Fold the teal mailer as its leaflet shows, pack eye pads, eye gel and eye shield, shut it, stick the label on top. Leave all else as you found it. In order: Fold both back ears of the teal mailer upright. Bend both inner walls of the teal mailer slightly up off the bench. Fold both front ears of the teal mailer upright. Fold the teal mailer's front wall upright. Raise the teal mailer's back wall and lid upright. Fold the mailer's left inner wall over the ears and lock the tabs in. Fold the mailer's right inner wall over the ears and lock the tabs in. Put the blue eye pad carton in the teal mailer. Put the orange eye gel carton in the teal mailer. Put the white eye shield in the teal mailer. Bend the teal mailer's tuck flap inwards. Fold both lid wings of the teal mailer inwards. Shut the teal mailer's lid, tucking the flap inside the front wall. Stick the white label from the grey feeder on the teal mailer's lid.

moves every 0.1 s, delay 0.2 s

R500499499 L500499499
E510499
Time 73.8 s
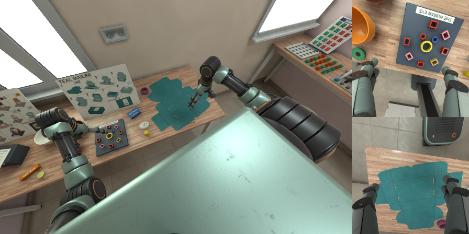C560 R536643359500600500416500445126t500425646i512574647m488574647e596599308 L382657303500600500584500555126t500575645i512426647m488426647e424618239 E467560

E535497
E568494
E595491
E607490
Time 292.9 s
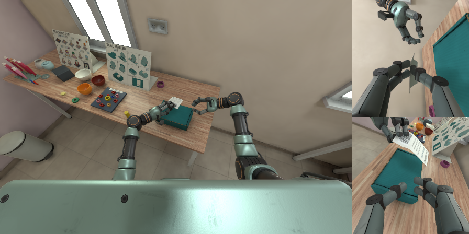C557 R528647361421556526510469595013t500484645i512515646m488514647e571623267 L493638357581510557492599494000t500506645i512493646m488494647e445630244 E500557

hold
hold
hold
hold
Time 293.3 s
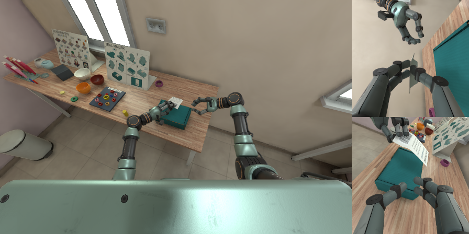C557 R528647361421556526510469595013t500484645i512515646m488514647e571623267 L493638357581510557492599494000t500506645i512493646m488494647e445630244 E500557

hold
hold
hold
hold
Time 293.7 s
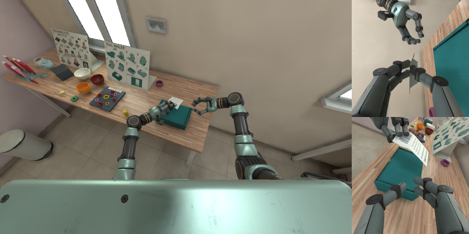C557 R528647361421556526510469595013t500484645i512515646m488514647e572623267 L494638357581510557492599494000t500506645i512493646m488494647e446630244 E500557

hold
R495501500 L500507499498500501500
R490504502 L500516500496501502500
R483509505 L501526501493501503500
R476513507 L500533501491502504500
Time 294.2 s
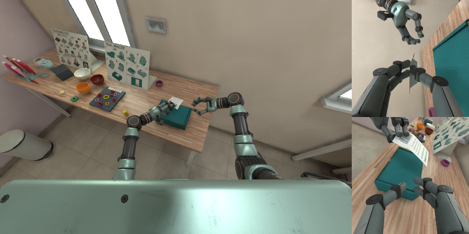C557 R527647362421556526510469595013t500484645i512515646m488514647e570623267 L494640357581512557491599492000t500506645i512493646m488494647e446630244 E500557

R473514508 L500530499490501504500
R474513508 L499522498489500504500
R477510507 L500513497487500505500
R480508506 L500507497485500506500
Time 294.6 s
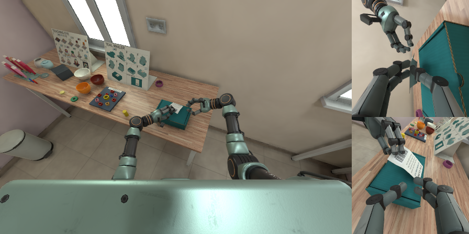C557 R517653365421556526510469595013t500484645i512515646m488514647e561623270 L494653357581524553485597479000t500506645i512493646m488494647e446630247 E500557

R481508506 L500505498483500506500
R483507506 L500504499484500506500
R487504504 L500502500487500505500
R491503502 L500501500491500504500
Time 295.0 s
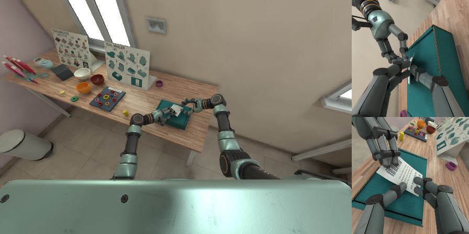C557 R509657368421556526510469595013t500484645i512515646m488514647e555621274 L494657356579541546478588458000t500506645i512493646m488494647e447629250 E500557

R497503500 L499500499495500502500
R499505499
R500509499
R500512499
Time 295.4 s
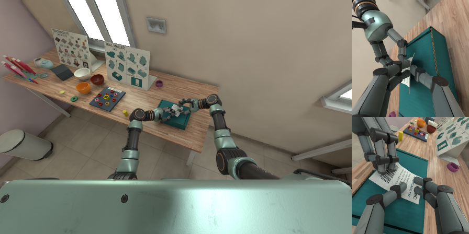C557 R506659369421556526510469595013t500484645i512515646m488514647e554621274 L494658356577550540474582448000t500506645i512493646m488494647e448628253 E500557

R500511499
R500509498500501499500
R501508498t500496502
Rt500495502 L500499500
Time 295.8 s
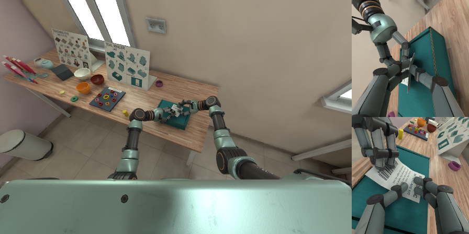C557 R505662370421555527510469594010t500487644i512515646m488514646e554621275 L494658356577550540474582448000t500506645i512494646m488494647e448628253 E500557

Rt500494502
R501508498t500493502m500501500
Rt500492503 Lt500492496i500508496m500507497
L500498500t500497499i500503499m500502499
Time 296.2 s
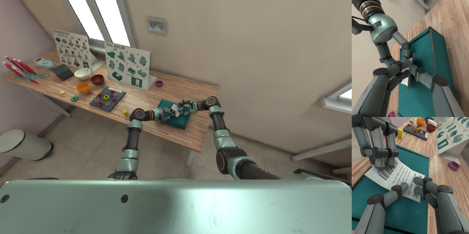C557 R505662370421555527511468594010t500487644i512515646m488514646e554621275 L494658357577550541474582448000t500506645i512494646m488494647e448628254 E500557

Rt500491503m500501501 L500497499499500501500t500501500i500499500m500499500
Lt500502500i500498500m500497500
Rt500490503 Lt500503500i500496500m500496500
Rt500490504 L498499497t500503499i500495500m500495500
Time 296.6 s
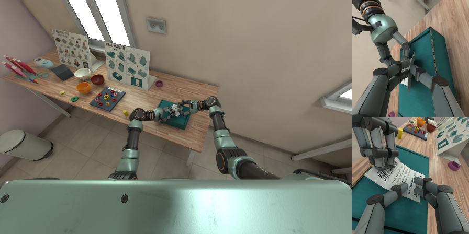C557 R505662370421555527511468594011t500487644i512515646m488514646e554621275 L494658357576551540474581448000t500508646i512493647m488493647e448628254 E500557

Rt500490504 L498500495t500507499i500493500m500492500
Rt500489504m500502501 L498500494t500507499
Rm500502501 L498499494t500505498i500496500
L497499495
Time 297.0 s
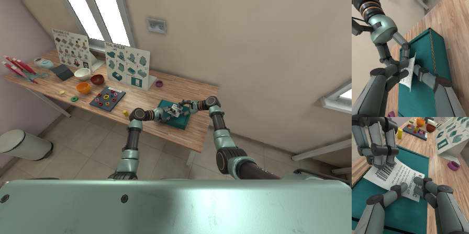C557 R505662370421555527511468594012t500486645i512515646m488515646e554621275 L494658356576551540474581448012t500517646i512487646m488487647e448628252 E500557

Rt500489503 L497499495
L497499495499501500500t500498499
L497499495t500497499
Rt500490503m500499500 L497499495
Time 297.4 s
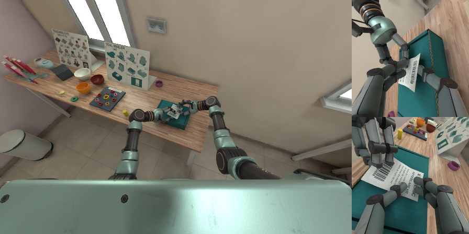C557 R505662370421555527511469594014t500484645i512515646m488516647e554621275 L493658355576551540474581448020t500521645i512484646m488484647e448629251 E500557

L497500495t500497499
R501509497 L497500495t500497499
Rm500500499 Lt500496499
hold
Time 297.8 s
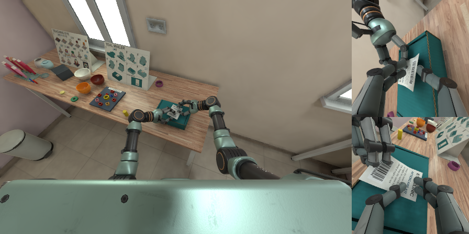C557 R505662370421555527511469594015t500483646i512515646m488515647e553621275 L493658353576551540473581448018t500519645i512484646m488484647e447629251 E500557

Rt500492503 L498499497
hold
hold
hold
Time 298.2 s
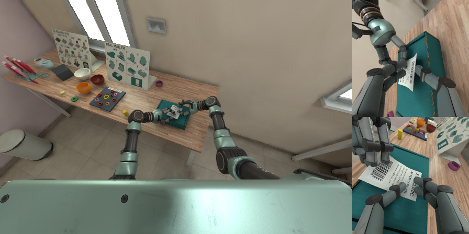C557 R505662370421555527511469594015t500483646i512515646m488515646e554621275 L493658353577551540473581448016t500517645i512484646m488484647e447629250 E500557

hold
Rt500493502
hold
Lt500499500
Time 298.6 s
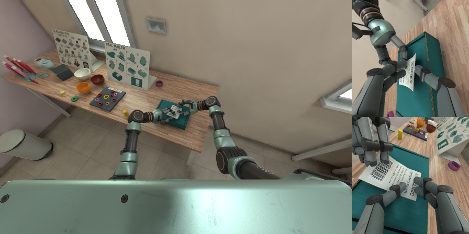C557 R505662370421555527511469594015t500483646i512515646m488515646e554621276 L493658353577551540473581448015t500517645i512484646m488484647e447629250 E500557

R501506498 L500500499
R501502499t500493502 L501500499
R499498498501500498500 L503500499
R497496497502500499500t500494502 L504499499
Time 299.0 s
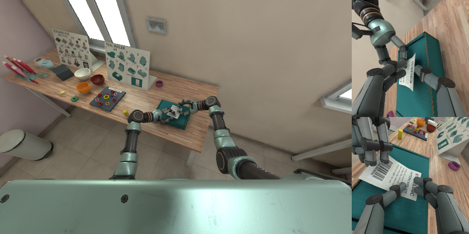C557 R505662370421555527511469594015t500483646i512515646m488515646e554621275 L493658353577551539473581448014t500516645i512484646m488484647e448629250 E500557

R494496496503500499500t500496501 L503499498t500501500
R492497496504500498500t500498500 L503499497
R493500496t500501499 L503499498t500501501
R496503498t500504499 L502499499
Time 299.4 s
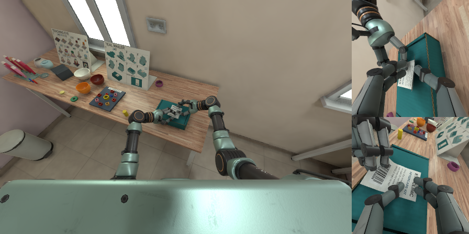C557 R503661369422556529510466594020t500478647i512515646m488515646e551622272 L494658352577551539473581447015t500516645i512484646m488484647e449629249 E500557

R499506499501500500500t500504499
R500510499t500504499 L501500499
R501513499t500502500
R502515500 L501499499t500499499
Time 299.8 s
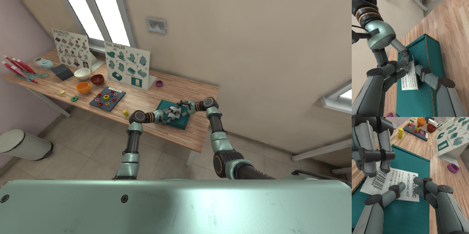C557 R502662369422556530510464593014t500483645i512515646m488515646e551622272 L495658352576551539473581447016t500518646i512484646m488484647e449629249 E500557

R502515501t500497502
R502515501t500495503 Lt500497498
Rt500494503m500500501
R502515501499500498500t500493503m500499501 Lt500496498
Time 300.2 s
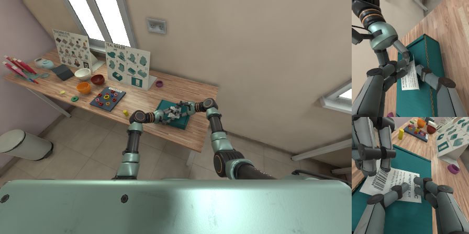C557 R502663370422554530510464593009t500488643i512515646m488515646e551622274 L495658353576551540473581448018t500519646i512484646m488484647e449629251 E500557

Rt500492504
Rt500491504
Rt500491504 Lt500496499
Rt500490504m500500501 L500499500
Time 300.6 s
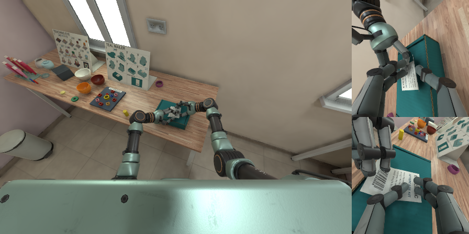C557 R502663370421554530510464593010t500488644i512515646m488515646e551622274 L495658353576551540473581448017t500518645i512484646m488484647e449629251 E500557

R502516500t500489504 L500499499
Rt500488504 L499499499
Rt500488505m500501501 L499498499
Rt500487505 L499498498
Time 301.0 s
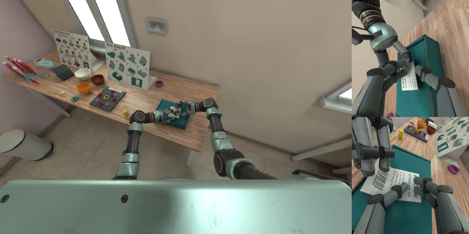C557 R502663370421554530510464593010t500487644i512515646m488514646e551622274 L495658352576551540473581448016t500517646i512484646m488484647e449629250 E500557

Rt500487505 L499498498
Rt500486505m500502501 Lt500501500
hold
Rt500485505 Lt500502501
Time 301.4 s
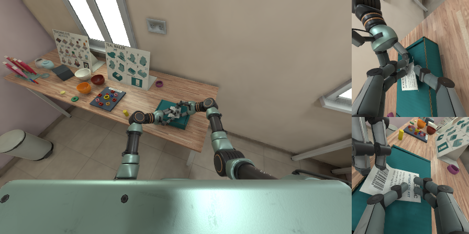C557 R502663370421554530510463593010t500487644i512515646m488514647e551622275 L494657351576551540473581448013t500515645i512484646m488484647e449629250 E500557

hold
hold
Rt500484505m500501500
hold
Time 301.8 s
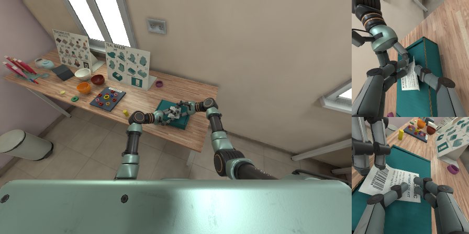C557 R502663370421554530510464593011t500487644i512515646m488515647e551621275 L494657351577551539473581448015t500517646i512484646m488484647e449629250 E500557

Rm500501499 L499502504
Rm500500499 L499503505
Rt500483504m500499499
Rt500483505m500499500
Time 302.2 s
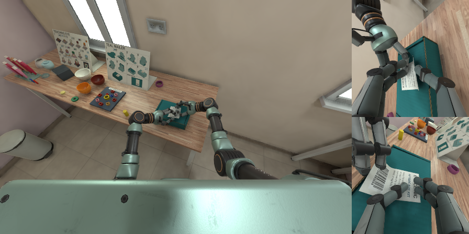C557 R502663370421554530510464593011t500487644i512515646m488516647e551621275 L494657352577551539473581448015t500517646i512484646m488484647e449629250 E500557

hold
Rt500483505
L500501503498499500500t500497499i500501499m500502499
L500502504496499500500t500493498i500504499m500505499
L500502506492499500500t500497499i500501500m500502500
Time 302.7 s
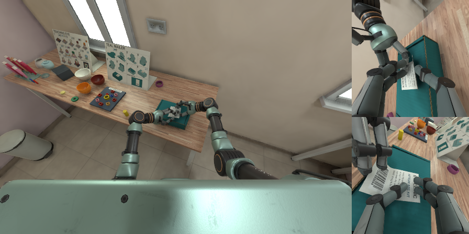C557 R502663370421554530510464593012t500486644i512515646m488515647e551621275 L494658352576551539473580447015t500516646i512485646m488484647e449629250 E500557

L500503507487498500500t500495498i500504499m500504499
L499504509484497500500t500503501i500500501m500499501
Rt500482505 L500505509483497500500
L500504509485497501500
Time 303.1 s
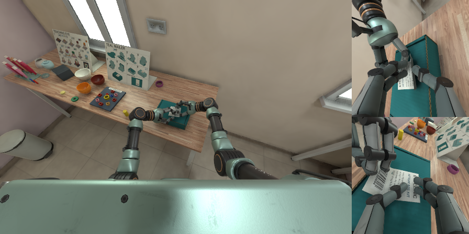C557 R502663370421554530510464593012t500486644i512515646m488515647e551621275 L494659354575557533475571434007t500512644i512488646m488488646e449628256 E500557

L500503507489498501500i500499500m500499500
L499502504494499500500
hold
hold
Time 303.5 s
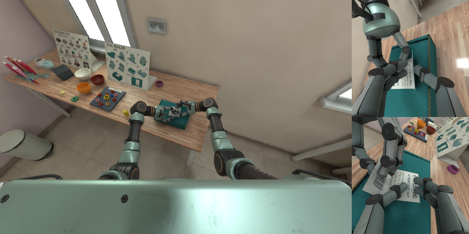C557 R502663370421554530510464593012t500485644i512515646m488515647e551621275 L494660356574562525477559422012t500515645i512486646m488486647e449626263 E500557

hold
L500501502
Lt500496500i500504500m500504500
L500502501t500495500m500505500
L500503499i500505500m500505500
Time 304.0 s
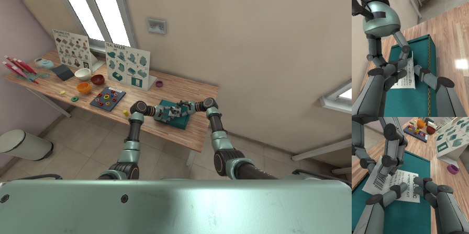C557 R502663370421554530510464593012t500485644i512515646m488515647e551621275 L494660356574562525477559422012t500515645i512486646m488486647e449626263 E500557

L499503498t500495500i500505500m500505500
L499502499t500495500i500505500m500505500
Lt500495500i500505500m500505500
Rt500482506 Lt500498499i500502499m500502499
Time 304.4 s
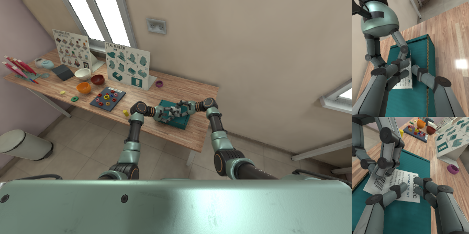C557 R502663370421554530510464593012t500485644i512515646m488515647e551621275 L494661355574562525477559422000t500509645i512491647m488492647e448627262 E500557

Lt500494496i500505497m500504497
Lt500489493i500508495m500507495
R501516498 Lt500488494i500509496m500508496
R501510498t500483505
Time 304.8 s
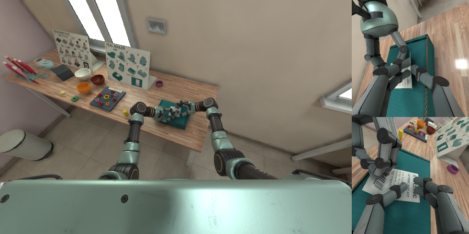C557 R502663370421554530510464593012t500485645i512515646m488515647e551621275 L494661355574562525477559422000t500508645i512493646m488494646e448627262 E500557

R501502498499499497500
R503497497t500484504
R508493494 Li500510496
R519493489t500491501
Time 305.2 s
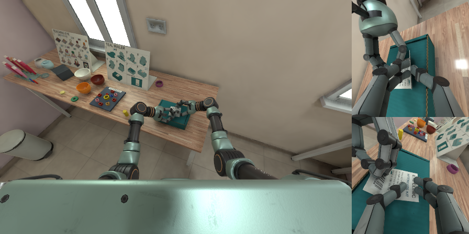C557 R502661370422555529509464593017t500481647i512515646m488515647e551621273 L494661354574562525477558422000t500507644i512493646m488495645e449626260 E500557

R529496487t500498500
R528502489t500509497
R520508492t500513497
R511512495t500511497
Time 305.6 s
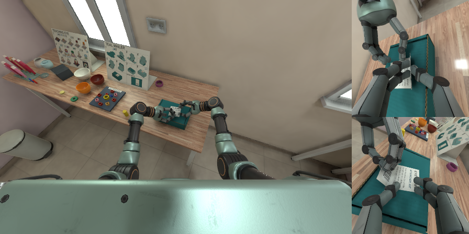C557 R511660365423556529509464593027t500471649i512515646m488515647e558624268 L494661354574562525477558422000t500507645i512493646m488495646e449626260 E500557

R505513497t500506498
R503512499t500503499
hold
hold
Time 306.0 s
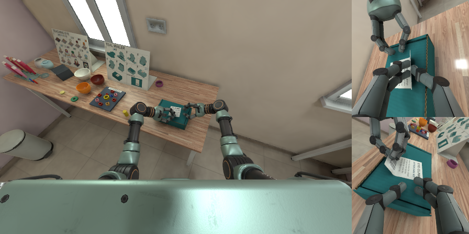C557 R515663364421555528509464593013t500485645i512515646m488515647e560624269 L494661355574562525477559422000t500507645i512494646m488494646e449626261 E500557

R504509502t500498501 L500500502499501500500
R504509501t500498502 L500498503499502500500
Rt500497502 L500498504500503500500
Rt500496502 L501498504500503501500
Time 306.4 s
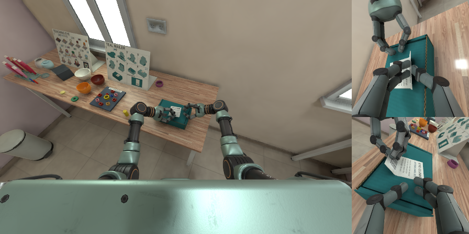C557 R515663364421555528509465593011t500487644i512515646m488515647e560624269 L494661355575562524477558422000t500507645i512494646m488494646e448626262 E500557

Rt500494502
Rt500493503
Lm500506498
Rt500492503
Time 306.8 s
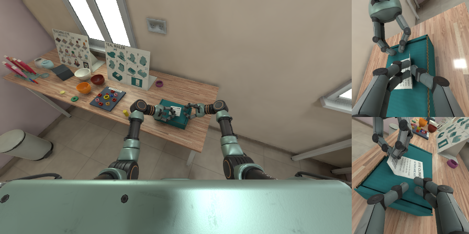C557 R515663365421555529509464593010t500488644i512515646m488515647e560624269 L494660356575563522474558423000t500507645i512493646m488496645e448625264 E500557

Rt500491503
R502511499
R502513499t500490503
R502514499t500489504 L500499501
R502515499t500488504 L500498501
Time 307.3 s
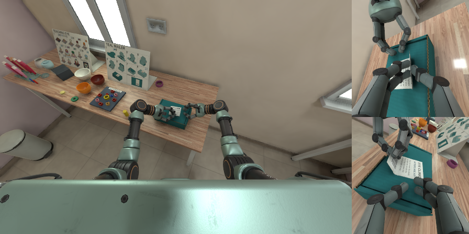C557 R515663365421555529509464593010t500487644i512515646m488515647e560624269 L494660356575563522474558423000t500507645i512493646m488496646e448626264 E500557

L501497501501500499500
R502515499t500487505 L501498501502500499500
Rt500486505 L500498501502500499500
Rt500485505 L500498501502501500500
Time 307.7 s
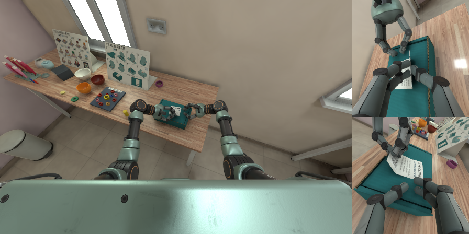C557 R515663365421554529509464593010t500488644i512515646m488515647e560624270 L494659356575562523475559424000t500507645i512493646m488495646e448626264 E500557

Rt500484505
L501500501500500500500
Rt500483505
Rt500482505
